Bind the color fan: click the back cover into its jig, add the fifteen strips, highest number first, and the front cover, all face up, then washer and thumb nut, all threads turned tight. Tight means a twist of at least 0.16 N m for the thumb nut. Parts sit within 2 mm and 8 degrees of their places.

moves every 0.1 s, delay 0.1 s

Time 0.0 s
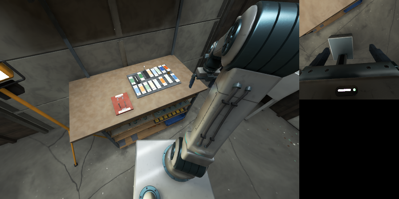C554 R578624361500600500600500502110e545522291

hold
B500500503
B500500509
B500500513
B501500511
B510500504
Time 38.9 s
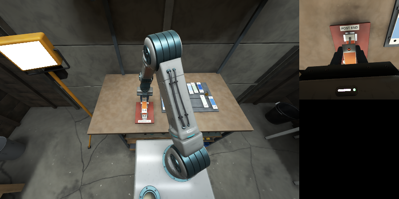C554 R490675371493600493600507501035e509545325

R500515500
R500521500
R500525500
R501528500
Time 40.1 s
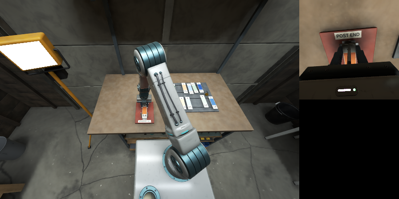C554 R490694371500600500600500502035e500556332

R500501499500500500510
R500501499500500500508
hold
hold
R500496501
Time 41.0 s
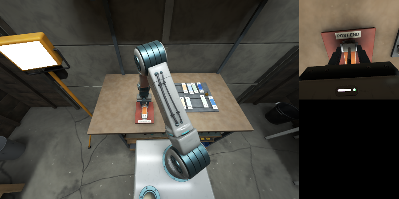C554 R490689372500600500600500502043e501552329

R500470507
R502471506500495500500
R506472506500487500500
R514477503500476500500
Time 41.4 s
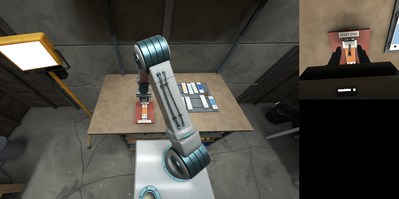C554 R490679374500600500600500504043e502547325

R522486500500465499500
R528494496500458499500
R530497495500455500500
R531498495500455500500
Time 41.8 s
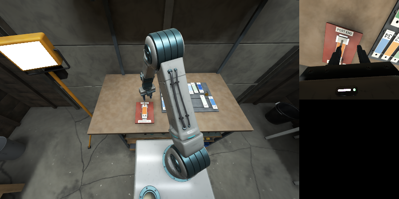C554 R498672374500600500589500546043e512542324

R531499495500455500500
R530502496500455500500
R529505497500455500500
R529509499500455500500
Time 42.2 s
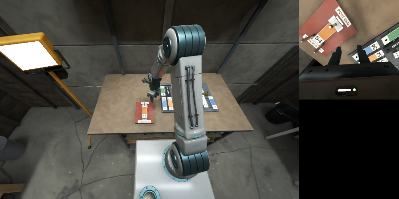C554 R512672372500600500538500593043e528540326

R528512500500455500500
R528515501500455500500
R527515501501455500500
R527515502501455500500
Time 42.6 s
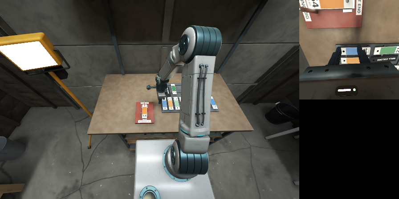C554 R523677372500600499476500597043e541543330

R527514502500455499500
R528514502500455499500
R528513501500455500500
R528512501500455500500
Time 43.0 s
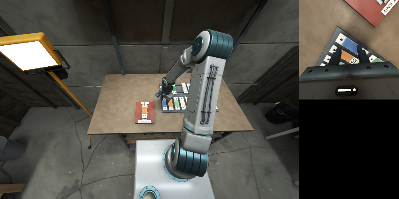C554 R534683372500600500423500564043e554548332

R528511501500455500500
R525510502500460500500
R520508501500468500500
R512505501500480500500
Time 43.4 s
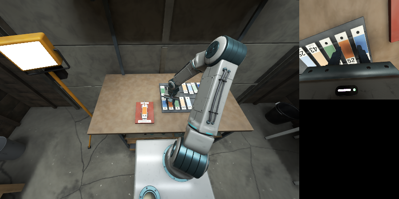C554 R544687373500600499401500511043e567554333

R505502500500491500500
hold
hold
hold
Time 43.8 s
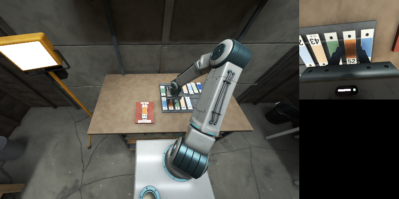C554 R546688373500600499400500498043e569554332

R498506492500500500500
R497511485500499500500
R498514483
R499513486
R500511490
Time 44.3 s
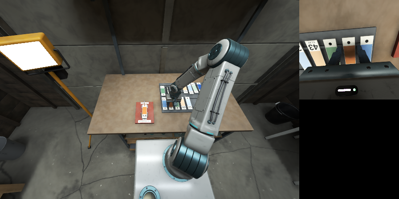C554 R546692368500600499400500498043e566555334

R500508495e490501505
R500504499e492500503
Re496500501
hold
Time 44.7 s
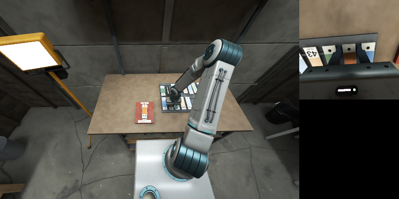C554 R545695366500600499400500498043e563555335

hold
hold
R500500500500500500487
hold
hold
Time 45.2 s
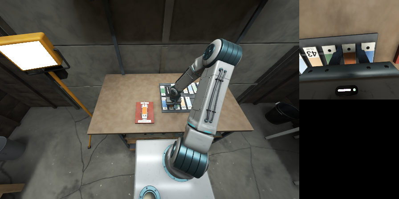C554 R545695366500600499400500498035e563555335

hold
R500496500500500500494
R500490500
R500482500
R500477499
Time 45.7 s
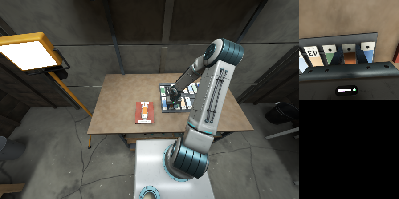C554 R545693366500600499400500498035e564553333

R500474499500505500500
R500473499501513500500
R496474500501524499500
R490476500500535499500
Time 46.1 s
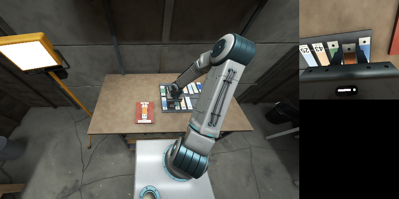C554 R545682366500600500400500509035e563545326

R483480500500542499500
R479485500500545499500
R476489500500545499500
R474491500500545499500
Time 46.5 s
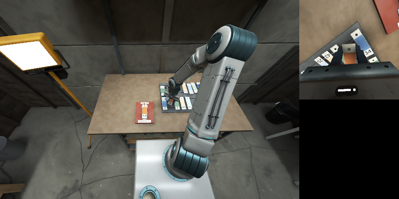C554 R539675366502600500422502563035e552540324

R473493500500545499500
R473493500500545498500
R473494500499545498500
R473495500499545499500
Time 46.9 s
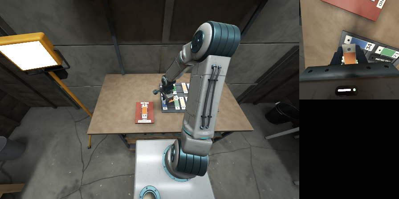C554 R528672366504600498474503596035e539538323

R473496499499545499500
R473498499499545499500
R472500500499544500500
R472502499499544500500
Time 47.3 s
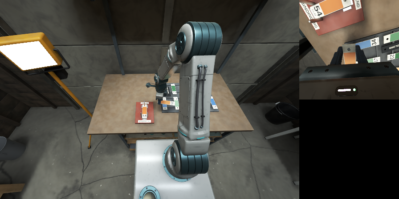C554 R517670366503600495535504593035e528538323

R473502499498545500500
R472502500498545500500
R472503500498545501500
R472503500499545501500
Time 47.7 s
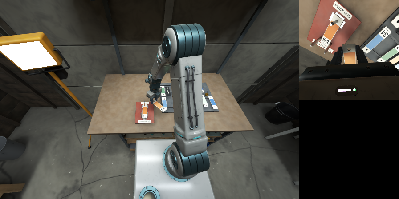C554 R507671366500600492579505561035e522539323

R472502500499540501500
R472502500499532501500
R475502500499521500500
R481502500
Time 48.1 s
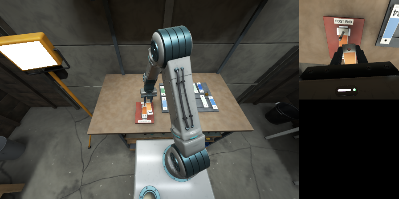C554 R495672366494600492600507507035e512541322

R488501500500502500500
R495501500
R499500500
hold
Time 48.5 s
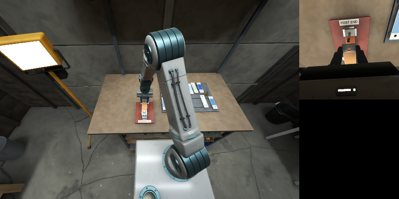C554 R490673366494600493600506502035e510542322

hold
R500500506
R499501512
R499503513
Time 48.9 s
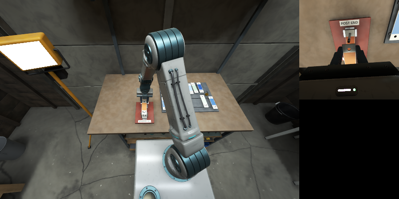C554 R490673367494600493600506502035e510542323

R500504508
R500504504
R500506501
R500510500
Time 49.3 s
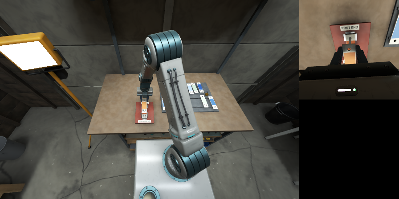C554 R490675370494600493600506502035e510544325

R501514500
R501519500
R500524501
R500526501
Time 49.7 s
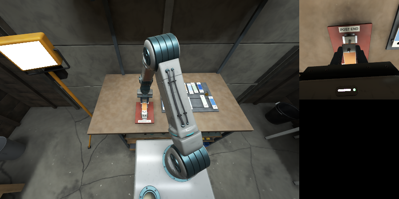C554 R490681370494600492600506502035e509547328

R500525500
R500521500503500497500
R500517500506500495500
R499511499506500495500
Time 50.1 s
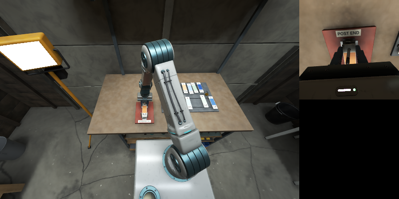C554 R490691370497600496600503503035e504555333

R500506500504500497500
R500502500502500498500
hold
hold
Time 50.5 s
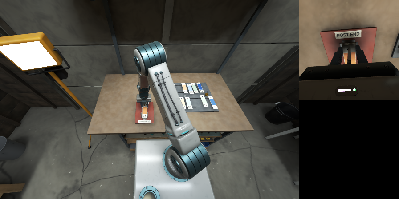C554 R490693371501600500600499503035e500555331

hold
R500501500500500500510
R500501500500500500508
hold
hold
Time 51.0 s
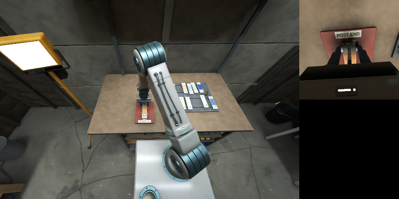C554 R490693370501600500600499503043e500555331

R501496500
R500490502
R500479505
R500468508
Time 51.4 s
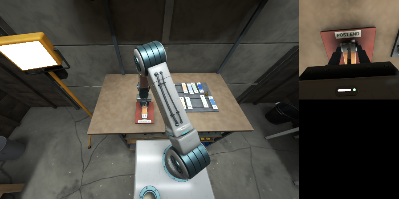C554 R490690371501600500600499503043e501553330

R505460511
R513457515
R526465518
R542480520
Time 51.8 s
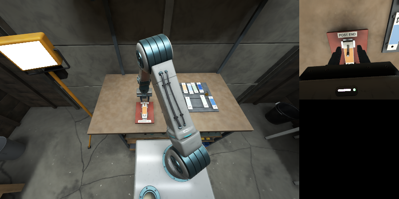C554 R493675376501600500600499503043e507544324

R552494522e526499511
R555501525e527505516
R553504527e527509519
R552507528e528513521
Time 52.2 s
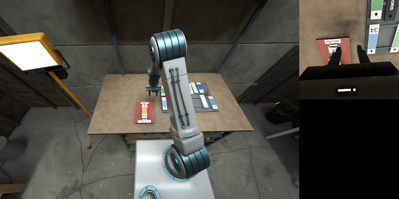C554 R513672385501600500600499503043e518546330

R551508530e527516521
R551509531e528518521
R550508531e528520520
R551508531e528521520
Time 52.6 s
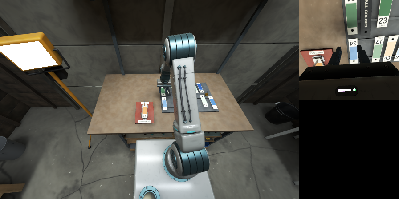C554 R534675397501600499600499503043e529553338

R550508531e528523519
R550508531e529525518
R550509531e529528517
R551509531e529531516
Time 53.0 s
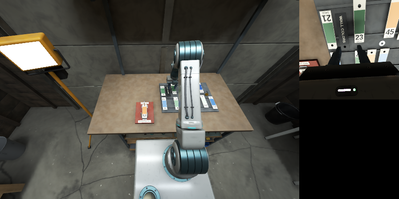C554 R554679409501600499600499503043e541563346

R550510531e529534516
R550513530e529539515
R545514527e527541514
R537515522e523539511
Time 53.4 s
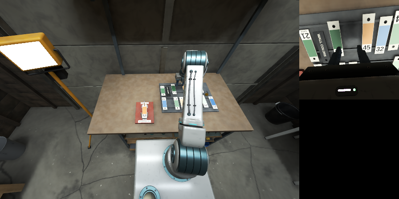C554 R575683421501600499600499503043e552578352

R527512517501500501500e517532508
R518509511e512523505
R510505507e507513502
R504502503
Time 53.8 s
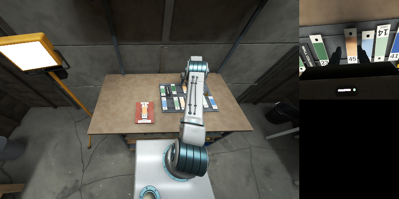C554 R584688427499600499600501503043e557588354

hold
hold
R499506508
R499512516
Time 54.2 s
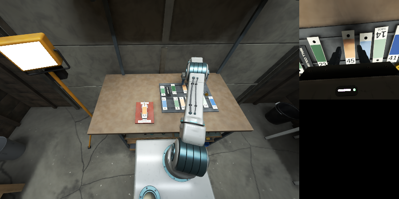C554 R585689428500600500600500503043e558591354

R499516518
R500513516
R500510510
R500508505
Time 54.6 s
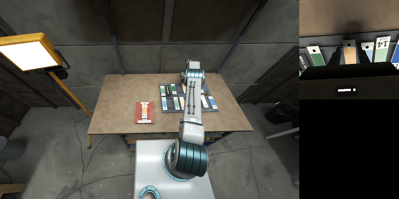C554 R585694434500600500600500503043e559605357

R500504501
hold
R500500500
hold
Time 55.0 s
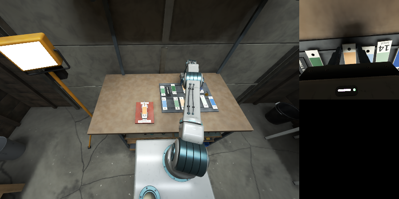C554 R585696435500600500600500503043e559606357

hold
R500500500500501500487
hold
hold
hold
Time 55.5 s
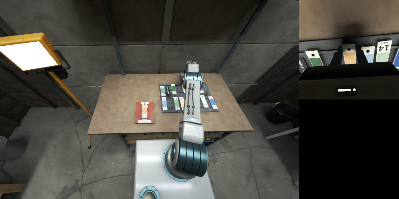C554 R585696435500600500600500502035e559606357

R500496500500500500494
R500489500
R497480498
R491472494
R481470487499499500500
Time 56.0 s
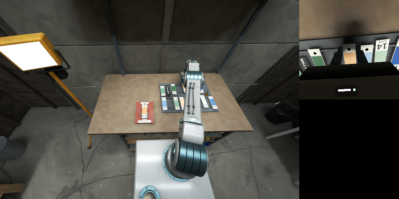C554 R584691434500600500600500502035e558598356

R468475476
R458484468498500501500
R453488465
R453491465498500501500
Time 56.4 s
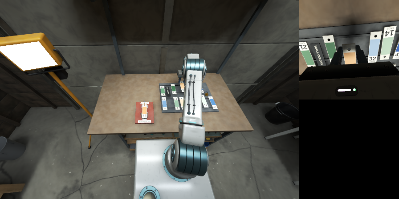C554 R571682425499600499600501502035e549576352

R454491466498500501500
R454491465498500502500
R454490465
R454490465499500501500
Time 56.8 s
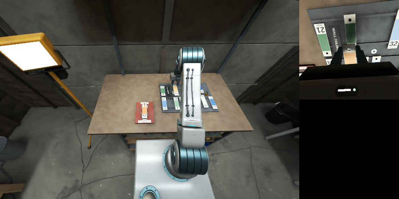C554 R552678411497600497600503502035e539562345

R454490466498500501500
R454491466
R454491466498500501500
R454490466499500501500
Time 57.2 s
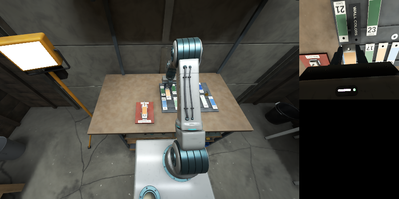C554 R534674398496600496600504502035e529551337

R454490466499500502500
R454493466
R454497465498500501500
R454501465498500501500
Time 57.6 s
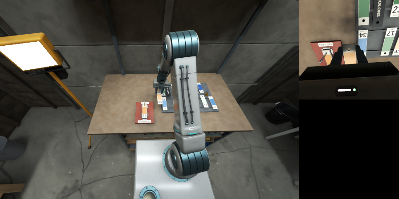C554 R515671384495600495600505502035e521544329

R454504466
R457505468499500501500
R463504472499500501500
R472503479
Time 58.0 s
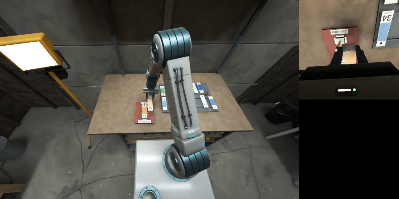C554 R497672371494600493600506502035e513542324

R482502487
R490501493
R496501497
R499500499
